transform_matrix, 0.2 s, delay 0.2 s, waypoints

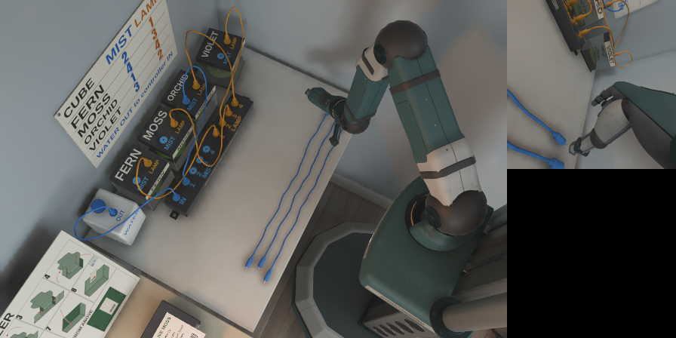R 478 -275 65, 10 -50 -86, 99 -4 15, 56, tips 15 -2 125, 15 95 126, 6 44 74. Base. Camera 253 469 1361, 19 -31 -93, -83 -56 2
matrix: 0.111 0.988 0.104 0.478 0.862 -0.043 -0.505 -0.275 -0.494 0.146 -0.857 0.065; gripper: 0.056; thumb: 0.015 -0.002 0.125; index: 0.015 0.095 0.126; middle: 0.006 0.044 0.074
base: 0.000 0.000 0.000

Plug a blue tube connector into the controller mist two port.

matrix: 0.095 0.993 0.076 0.470 0.867 -0.045 -0.496 -0.277 -0.489 0.113 -0.865 0.058; gripper: 0.029; thumb: 0.016 0.017 0.107; index: 0.016 0.075 0.107
